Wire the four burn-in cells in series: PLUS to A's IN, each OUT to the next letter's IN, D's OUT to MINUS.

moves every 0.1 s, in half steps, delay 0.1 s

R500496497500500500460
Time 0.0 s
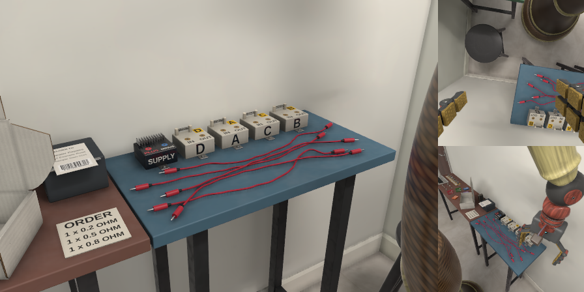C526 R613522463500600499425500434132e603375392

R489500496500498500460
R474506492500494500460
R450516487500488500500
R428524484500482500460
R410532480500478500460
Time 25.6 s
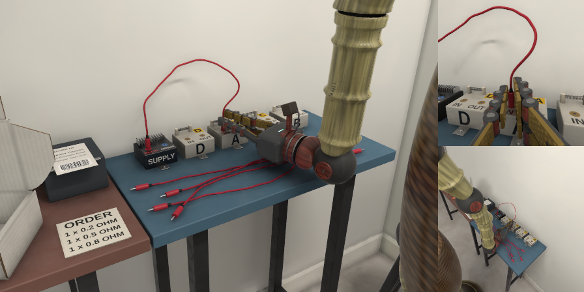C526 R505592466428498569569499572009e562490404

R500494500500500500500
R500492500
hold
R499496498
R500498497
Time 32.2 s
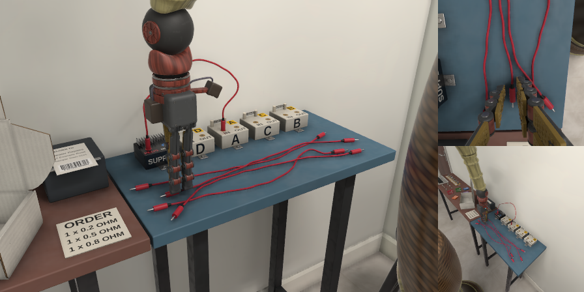C526 R480601415500600500551500414019e513434393

R502508499
R503504498
hold
hold
R503500500
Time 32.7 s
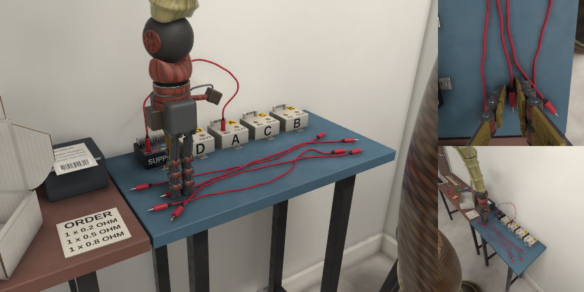C526 R480602415500600500551500414010e512435393

hold
hold
hold
R503482500504498502500
R505464504507494502500
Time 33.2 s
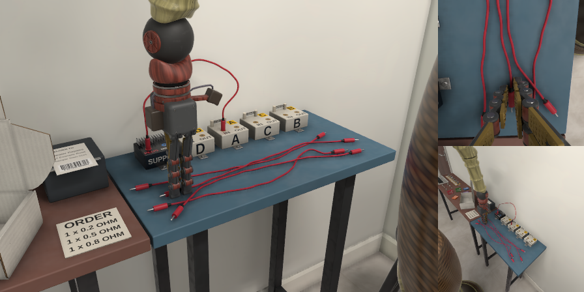C526 R480602415500600500551500414009e512434393

R508448507516488501500
R513444510523484501500
R511444514530480503500
R513450518530478503500
R515454521531478502500
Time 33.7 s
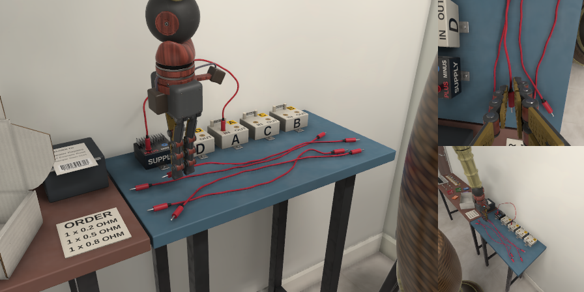C526 R482590417496599517562515423009e520424383

R519458526533480501500
R524460532539478499500
R530462537542474496500
R536464545547470493500e552524459
R540470550550470490500
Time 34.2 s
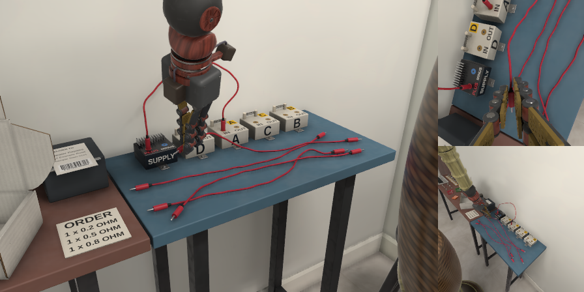C526 R487581425491589546577536446009e539427369

R541476552553470488500
R541478555553470488500
R543482555552472483500
R542484556553472481500
R541484559553474481500
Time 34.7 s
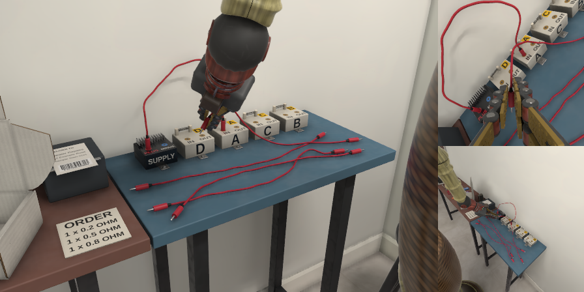C526 R498576439483562576591541488009e543437368

R542484561553476481500
R544484567553478478500
R545486574555480477500
R541498582555482477500
R539514586553484478500e468612628
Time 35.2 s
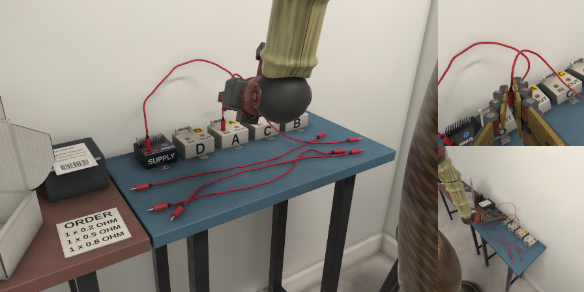C526 R507573457472526592595521523009e544455381

R532536573547488483500
R525560557541490485500
R522574533532492489500
R518560514
R511530502
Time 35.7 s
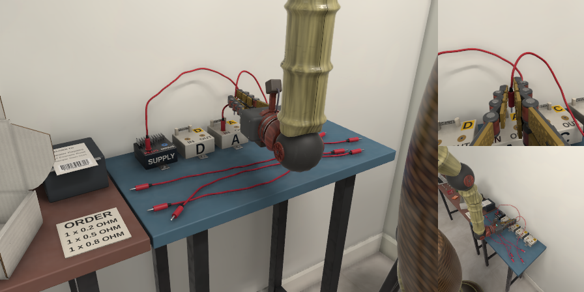C526 R511585471464500593593501536009e543482398

R504506499
hold
hold
hold
hold
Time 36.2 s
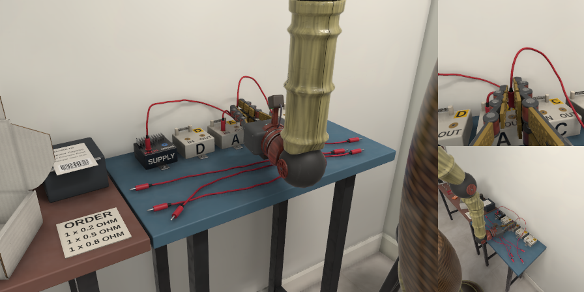C526 R512587470465500594594500535009e543483398

hold
R504498499
hold
R503498500
hold
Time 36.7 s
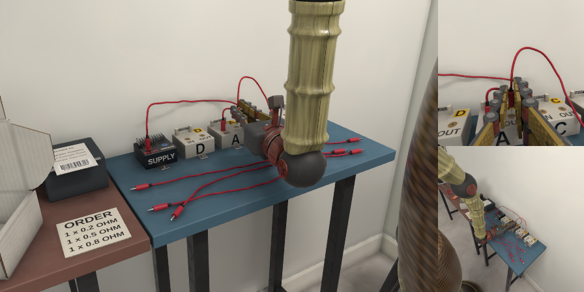C526 R512587471465500594594500535009e543483398

hold
hold
hold
hold
R502500499502500499500
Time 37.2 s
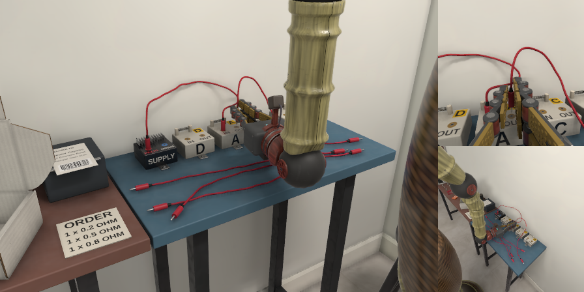C526 R512587471465500594594500535009e543483398

R502504496503500498500
R502506496
R503506498
R500504500
R501504502
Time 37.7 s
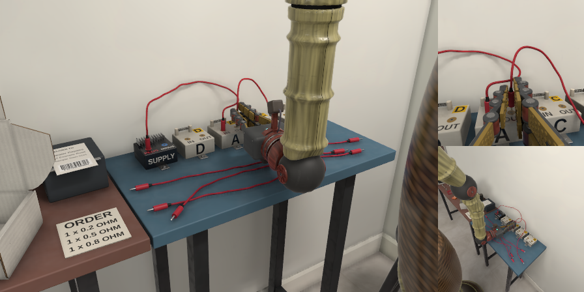C526 R512589470465499594594498535009e543486398

R502508499
R503514498499500498500
R505520496496500498500
R506520495
R506518495
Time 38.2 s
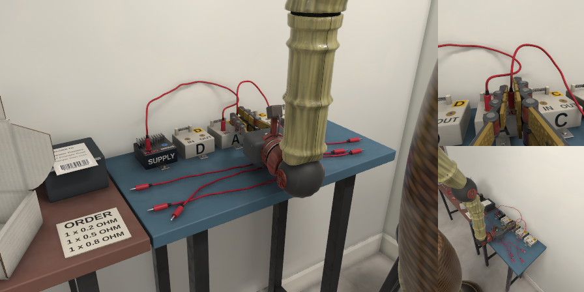C526 R512592470465499594594498535009e543489398

hold
R503504498497500500500
R501496502500500500500
R501494502
hold
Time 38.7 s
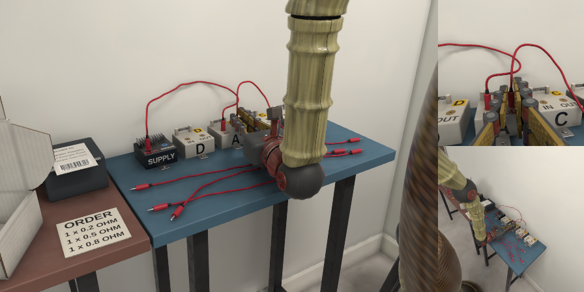C526 R512592470465499594594498535009e543489398

R501496502
R503498500500500500500
hold
hold
R503500500500500500514
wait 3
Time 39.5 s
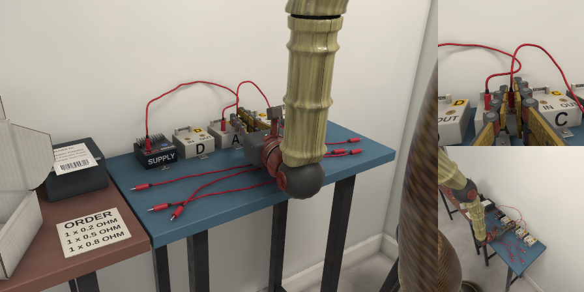C526 R512592470464499593593498536009e543489398

hold
R502494496
R508488481
R515482466496500505500
R518468457481504524500
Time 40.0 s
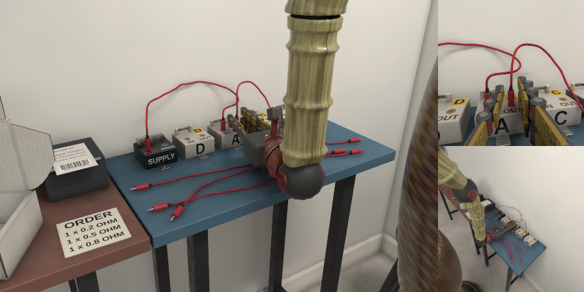C526 R512592468465499594593498535023e543487396

R518452457466510545500
R518442467458518558500
R523446478455524563500
R531456492456530565500
R543468501459536565500
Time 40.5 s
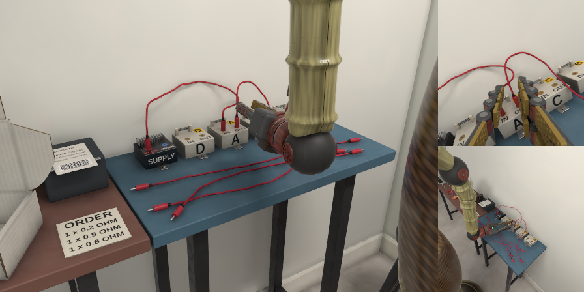C526 R518580459474517595587547515023e540461390

R548478504463540565500
R549486506466542565500
R548490507469546565500
R546492508470548564500
R546494508475550563500
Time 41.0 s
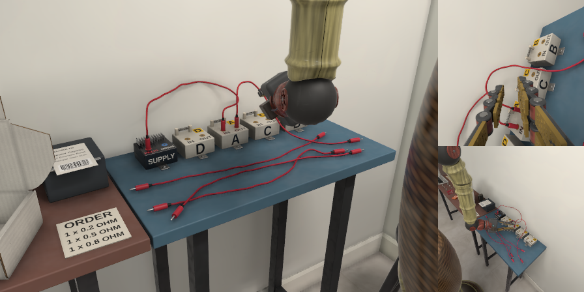C526 R529576461494538592543584468023e544444388

R545496507476552562500
R543496508478552561500
R542496509480554560500
R540498507480556557500
R540498507480558557500
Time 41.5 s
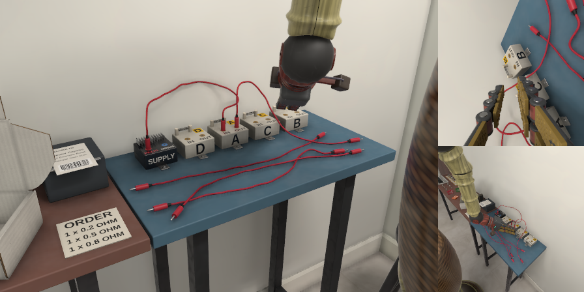C526 R540576463509558581473580446023e551433388

R540498507483560555500
R540498507485562554500
R540500507485564551500
R540500507487566550500
R541502505486568548500
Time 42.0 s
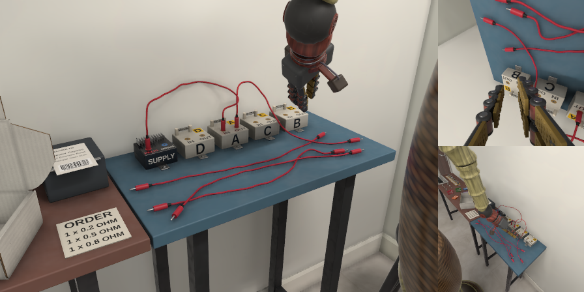C526 R550576464518575563416545470023e559425391

R540502503486568545500
R539502506487568542500
R539506506487570540500
R541510505486572538500
R541512505485572536500
